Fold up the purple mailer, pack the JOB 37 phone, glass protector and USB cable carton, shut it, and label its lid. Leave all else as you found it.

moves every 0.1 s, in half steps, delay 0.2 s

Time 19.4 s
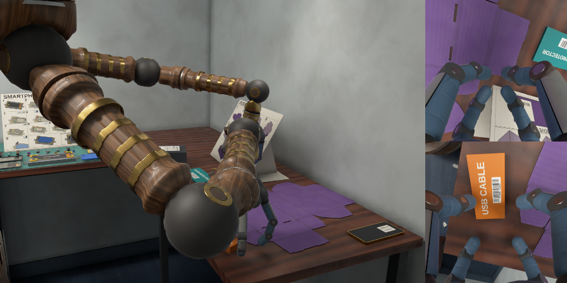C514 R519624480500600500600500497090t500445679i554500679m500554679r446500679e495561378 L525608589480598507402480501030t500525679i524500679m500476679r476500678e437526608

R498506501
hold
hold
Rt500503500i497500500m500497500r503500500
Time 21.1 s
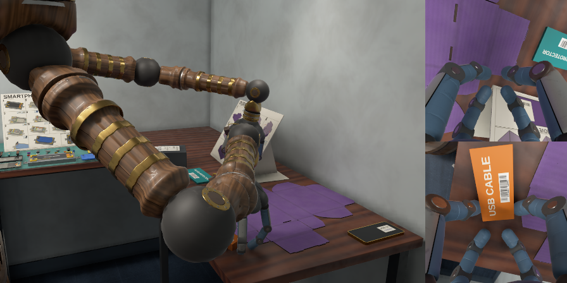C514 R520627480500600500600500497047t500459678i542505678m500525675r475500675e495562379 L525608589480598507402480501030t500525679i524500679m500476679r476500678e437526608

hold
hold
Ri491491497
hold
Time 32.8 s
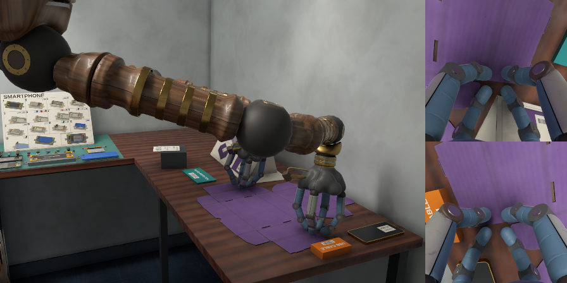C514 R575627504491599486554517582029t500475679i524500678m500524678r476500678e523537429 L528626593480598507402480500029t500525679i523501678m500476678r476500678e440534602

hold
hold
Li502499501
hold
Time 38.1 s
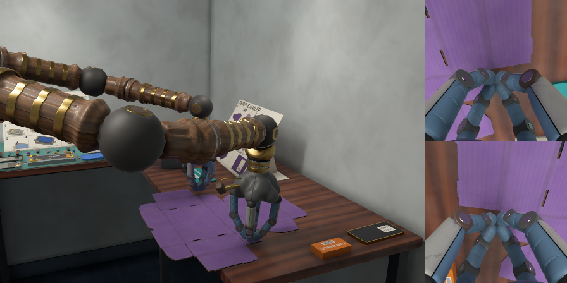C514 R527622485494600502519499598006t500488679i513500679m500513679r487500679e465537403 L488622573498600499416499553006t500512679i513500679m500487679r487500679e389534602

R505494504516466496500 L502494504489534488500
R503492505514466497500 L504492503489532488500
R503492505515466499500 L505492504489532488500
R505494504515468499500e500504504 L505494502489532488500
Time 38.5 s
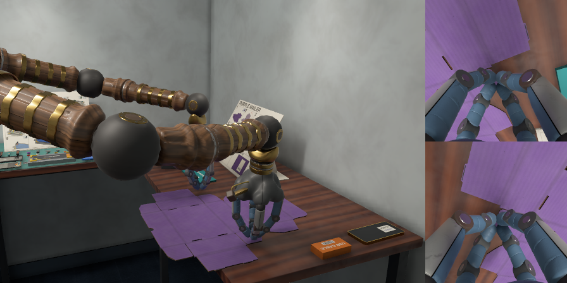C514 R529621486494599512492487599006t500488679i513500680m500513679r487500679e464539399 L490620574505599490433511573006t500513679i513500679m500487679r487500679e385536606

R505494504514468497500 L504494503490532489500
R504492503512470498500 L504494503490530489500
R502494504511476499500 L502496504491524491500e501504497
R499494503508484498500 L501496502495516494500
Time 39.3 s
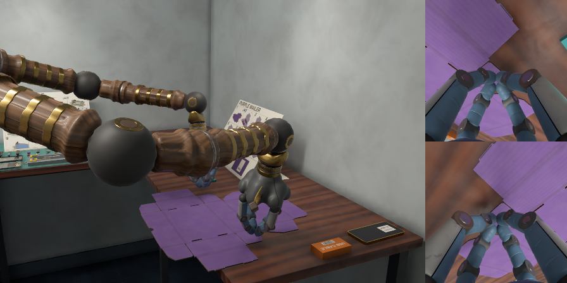C514 R531619488490597524460474588006t500488679i513500680m500513679r487500679e463540398 L492619574510597477461525588006t500513679i513500679m500487679r487500679e382538608

hold
hold
hold
R497498499
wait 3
R498512501 L502512499
R499526503 L504526498500502500500
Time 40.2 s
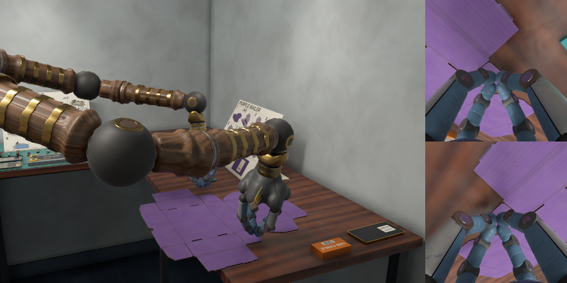C514 R531619488490597524461474588006t500488679i513500680m500513679r487500679e463540398 L492619574511597477460525588006t500513679i513500679m500487679r487500679e382538608

R499530503 L503530496
R499524503 L501526497
R496516505 L501518497
R493508508 L502510495
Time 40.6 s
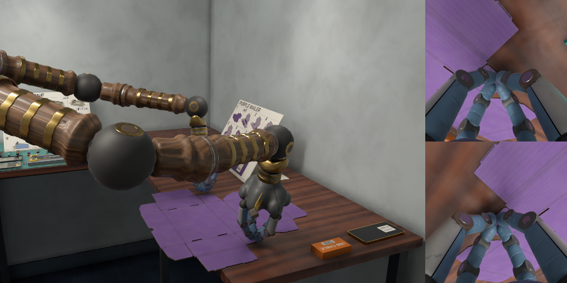C514 R531625488490597524461474588006t500488679i513500680m500513679r487500679e462543400 L493625573510597477461525589006t500513679i513500679m500487679r487500679e383541605

R491502514 L502504490
R490502516 L503504485
R491502518r501500500e506498520 L506504481i499499500
R490502516e507496517 L505502484i499499500r501498500
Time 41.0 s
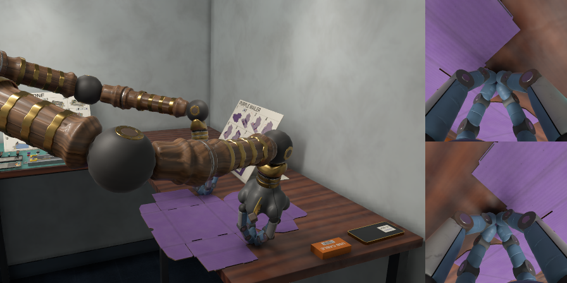C514 R530626490490597524461474588006t500487679i512499679m500513679r487500679e462544401 L494626572510597477461525589006t500513679i512501679m500487679r488501679e385542603

R493498513 L502498487r501499500
R492492511 L501494488t500497499
R492482511 L501484488
R491472509t500505498 L501474488t500493497r500500499
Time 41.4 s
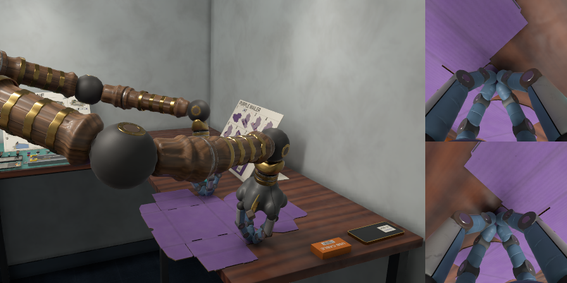C514 R530626492490597523461475588008t500485680i512500679m500513679r487500679e463543402 L495626570510597478461525589009t500516681i512500679m500487679r488500679e386541602

R490462512t500508496 L502462486t500491496e512480496
R488456520t500510495 L503456480t500490495
R483456529t500511494 L508456471t500488494
R479460538t500512494 L512460462t500488494
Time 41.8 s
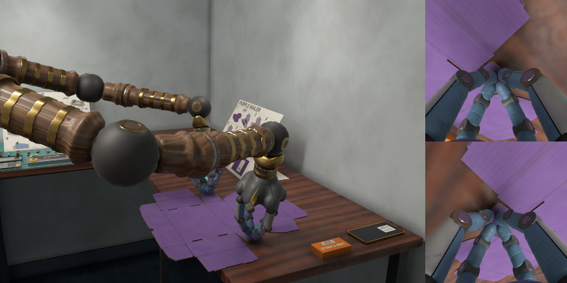C514 R529620493490597523461475589012t500482682i512500679m500513679r488500679e464540401 L496620568510597478461524589011t500518682i512500679m500487679r488500679e386537603

R477470546t500512494 L516470453t500488494
R474482550t500510495e510492533 L519482450t500490495
R475492547502500504500 L516492453r501500500
R479498538 L514498461
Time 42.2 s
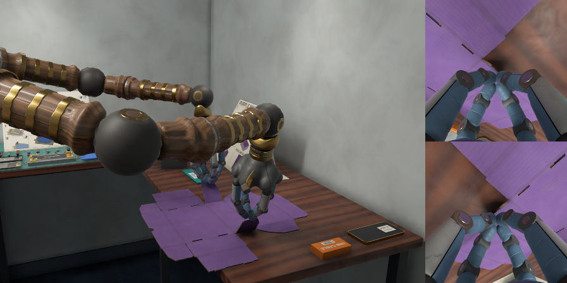C514 R526611500491597523461475589004t500490678i512501679m500514680r488501679e466536404 L499611562510597478461524589004t500510678i512499679m500487679r487499679e391534600

R487502523t500503499 L506502477497500499500t500496498r501502500
Rt500502499 Lt500498499
Rt500501500 Lt500499499
Rt500500501
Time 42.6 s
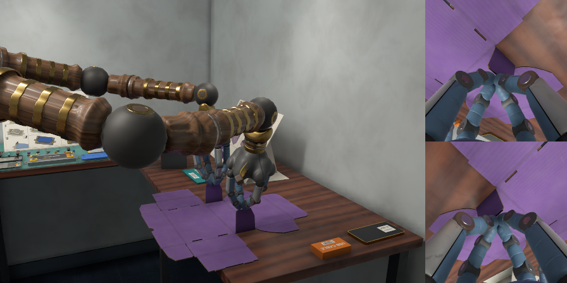C514 R523610506489597523461475588002t500493676i513502680m500514680r487503679e466536407 L502609555510597477461525589002t500507677i513498679m500486680r487498679e393534597

R495504503t500499501 L496504497t500500499
R490508512503500501500t500498501 L501508488497500499500t500501500
R485514523505500502500t500497501 L506514477495500498500t500501501e510508481
R483524532509500504500 L508524469491500496500t500502502e510516479
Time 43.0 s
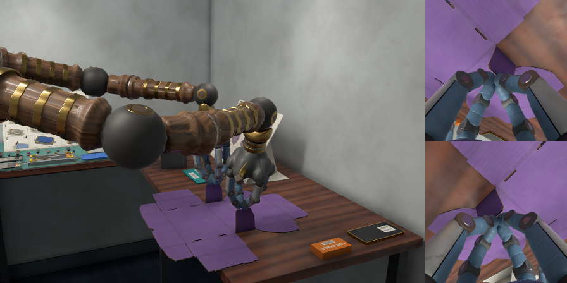C514 R523610507489597524461474588002t500493677i513502680m500514680r487503679e466537407 L502610554511597476461526588003t500508676i513498679m500486680r487498679e393534596

R483536532513500507500t500495502 L510536468486500494500t500503503
R485546528515500508500t500493504 L508548471483500493500t500505503
R487554523517500507500t500491505 L504556478483500493500t500508505
R491550514514500506500t500488507 L501552488486500494500t500511506
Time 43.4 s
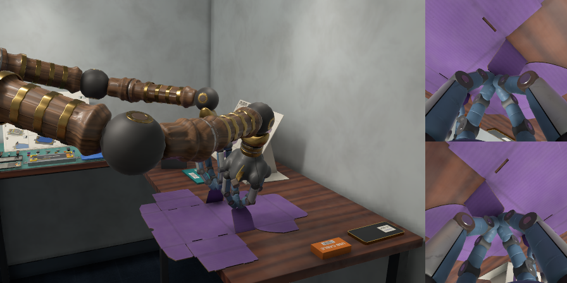C514 R520614514486594532462465586000t500496674i514503680m500514680r487503680e464543410 L505614547514594468462535586000t500504675i513497680m500486680r486497680e393539593

R495538507509502504500t500495503i498495499e491526509 L499540494491500496500t500505503
R496524502505502502500t500494503r502495499 L497526499495498498500t500506503r503506499
R497512499i498496499m500497499 L496512502497498499500t500505502i498504499r503505499
Ri499500499 L497502499499500498500r502501499
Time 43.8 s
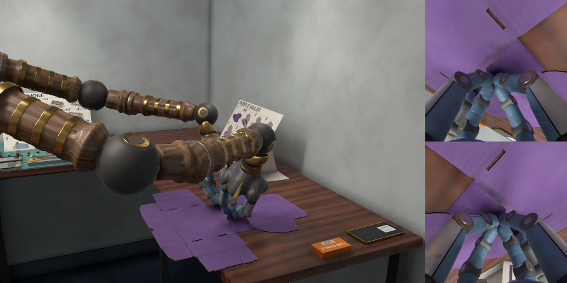C514 R518623518482590541464456582007t500487680i513501680m500514680r487501680e462550410 L507623543517590459464544582006t500512679i513498680m500486680r486499680e392546591

R495502503500500500500
hold
Rt500498501
R496498502 L496498500
R497492499497500499500t500499501 L495492503
R499476494495500498500 L493476508505500502500
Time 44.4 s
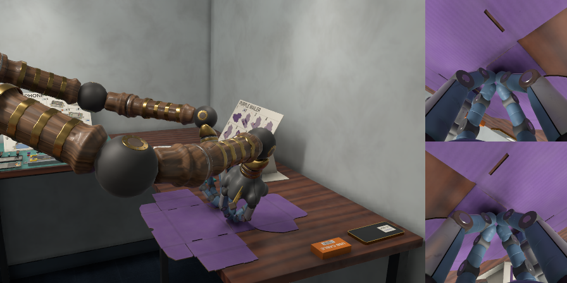C514 R518624518482589542464455582006t500487679i513500679m500513680r487500679e462550410 L507623543518589459464545582005t500512679i513500680m500487679r487500679e391547592

R501456488494500497500 L490458512508500503500t500500501i499500499e510466506
R501440484491500496500t500501500 L487440514509500504500t500498500
R501432479488500495500t500502499 L483432515510500506500t500498499
R500440482489500497500i499500500e513460500 L485438515509500504500t500498499
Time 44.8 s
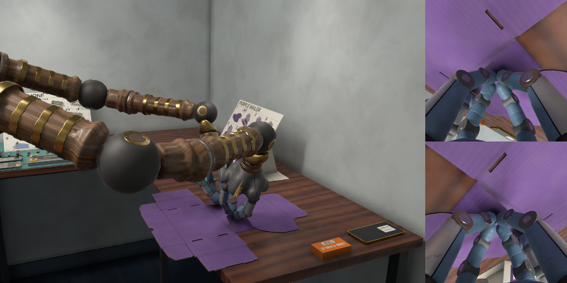C514 R519617516484591538463459583007t500486680i513500679m500513680r487500679e464545408 L506618545517591463463541583007t500514680i513500679m500487679r487501679e392541595

R500452487492500497500e513464502 L489452513508500503500
R498474492 L492474506
R497490499 L494492501501502502500t500499499
hold
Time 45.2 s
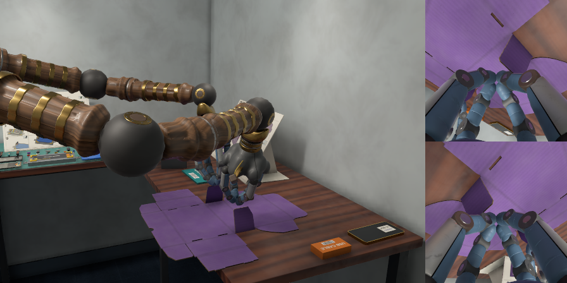C514 R519606512486594531462466586006t500487680i513500679m500513680r487500679e466538406 L503606548515594469462535586006t500513680i513500679m500487679r487500679e392535598

L498498501
hold
hold
hold
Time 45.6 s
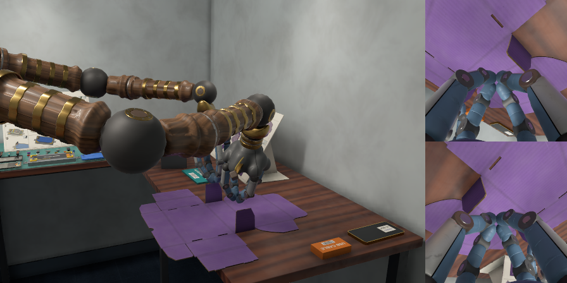C514 R519606512486594531463466586006t500487680i513500679m500513680r487500679e466538406 L503606548514594469462534586006t500513680i513500679m500487679r487500679e392535598

hold
L497498499e504524482
Le503542476
Le502544474
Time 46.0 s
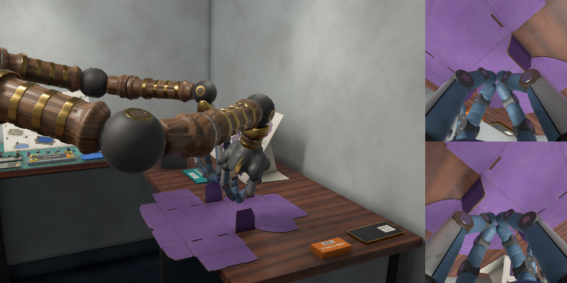C514 R519605512486594531462466586006t500487680i513500679m500513680r487500679e466538406 L503605548514594469463534586006t500513680i513500679m500487679r487500679e392536597

Le504540473
Le503538471
Le505536470
Le506528472
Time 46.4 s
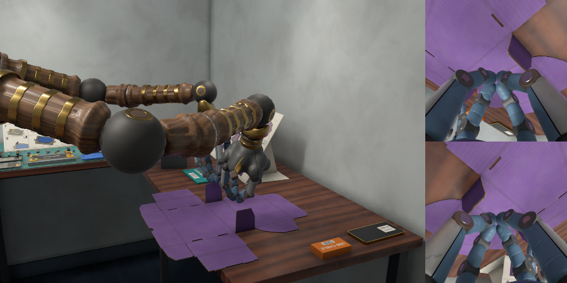C514 R519606512486594531462466586006t500487680i513500679m500513680r487500679e466538406 L503605548514594468462534586006t500513680i513500679m500487679r487500679e391546593

hold
hold
hold
L487498500500490500500t500504500i505500500m500495500r495500500
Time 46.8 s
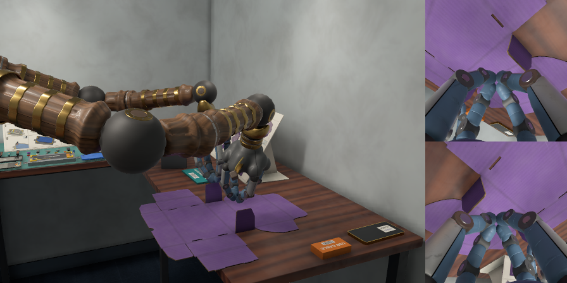C514 R519606512486594531462466586006t500487680i513500679m500513680r487500679e466538406 L503605548514594469462534586006t500513680i513500679m500487679r487500679e391550590

L475498500500480500500t500511500i511500500m500490500r489500500
L464498501500474500500t500515499i516500500m500485500r484500500
L459496499500470500500t500517499i518500500m500482500r482500500
L456498498498466501500m500486500
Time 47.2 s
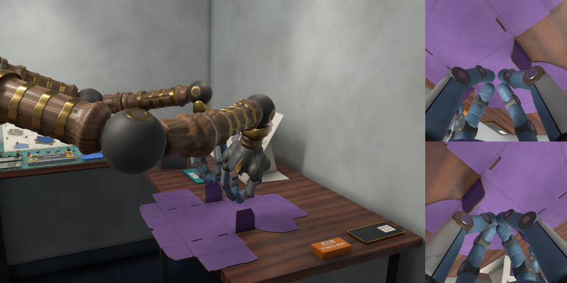C514 R519606512486594531462466586006t500487680i513500679m500513680r487500679e466538406 L499605548518594471452534581024t500523679i521500679m500479679r479500679e386554594

R496498500 L455500496498464501500
R488500499496506502500 L455500496498464501500
R482502500491514505500 L455498496498466501500
R475502500487520509500 L455496496498466501500
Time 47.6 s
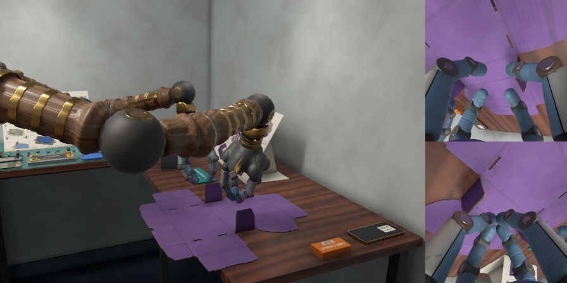C514 R518606512486594531464466587006t500487680i513500679m500513680r487500679e466538406 L490605548525594476432535564049t500534678i534500679m500466679r466500679e376564598

R467504501486526512500 L456498498498466501500
R464506501484528513500 L455498496500466500500
R463508499482528514500e505492522 L452500491502468499500e472528499
R464506501482530514500 L445506481505474497500e467532497
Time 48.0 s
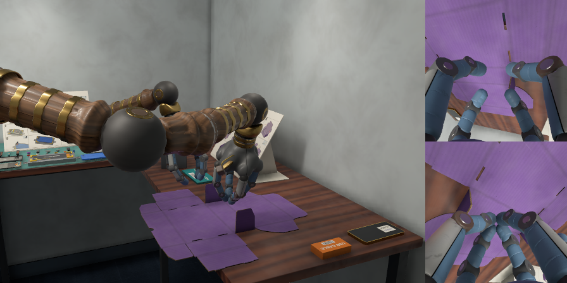C514 R512607512483596524484474595006t500487680i513500679m500513680r487500679e466537408 L481605547531594483417535543050t500534678i534500679m500465679r466500679e368572599

R464506501482530514500 L436510472510480493500e462540493
R464506501482528514500 L428516461514488488500e455546487
R464506501484528513500 L421518453517494485500e451546485
R464506501484528513500 L419520448519496484500e452544482
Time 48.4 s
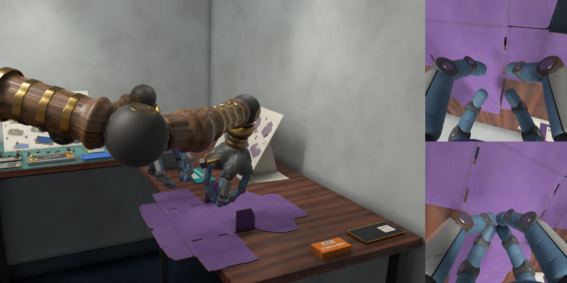C514 R504609511477596515508486599006t500487680i513500679m500513680r487500679e467536411 L468607542539592495413538532050t500534678i534500679m500465679r466500679e358581597

R465512502482528514500 L419520448521496484500e458542479
R471528509485522515500 L420522447521496484500e462536479
R475546513488514515500 L423526448519496485500e467532481
R483558515490506512500 L437536447517496485500e474528480
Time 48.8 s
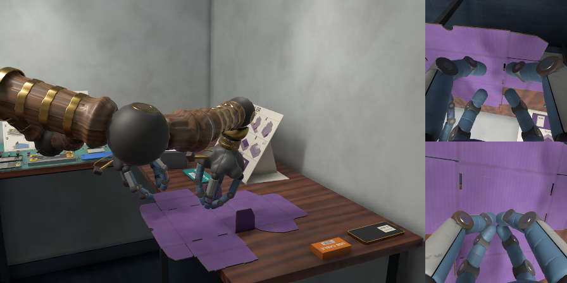C514 R497613512470595509529500596006t500487680i513500679m500513680r487500679e467538415 L450611530551585509418545535050t500534678i534500679m500465679r466500679e347591593

R489560514495502507500 L453546448515498485500
R493548508 L472556456511498486500
R496532502500500500500 L487562466509498486500
R498518501 L494552480507500487500
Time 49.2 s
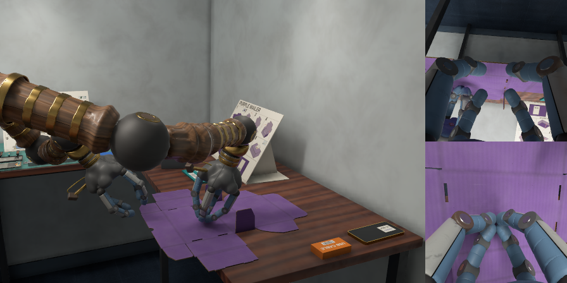C514 R495625514463593506532507595006t500487680i513500679m500513680r487500679e466544423 L440621520561577519423551538050t500534678i534500679m500465679r466500679e342597589

R496516500 L499540494504500491500
L501522502
Rm497500500r498501502 L501506502499500498500
Rr497502502
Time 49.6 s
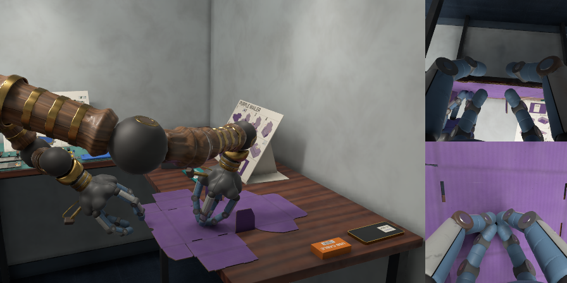C514 R495626515464593506532506595005t500487680i513499680m502512679r490499678e465544423 L440630517566572523427555540050t500534678i534500679m500465679r466500679e339598588

hold
Rm496500500r496503502
Rt500501499r495503503
Rm495499500 L500498500
Rr494503503 L503498501
Rr494504503
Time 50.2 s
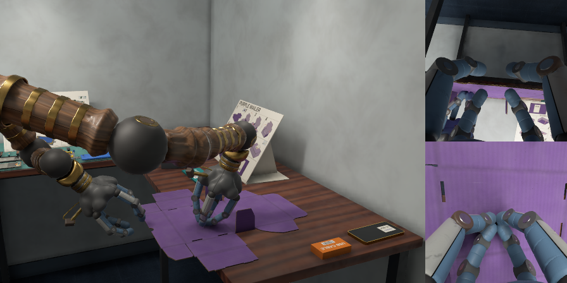C514 R495626515464593506532506595006t500487679i513499680m502512679r490499677e465544423 L440630518566571522427555540050t500534678i534500679m500465679r466500679e339598588

Rm494499500r493504504
hold
Rm493500500r493505504
R494516501t500501499 L505500504
R496520500r492505504 L519500510
R496522500r491506505 L535498516
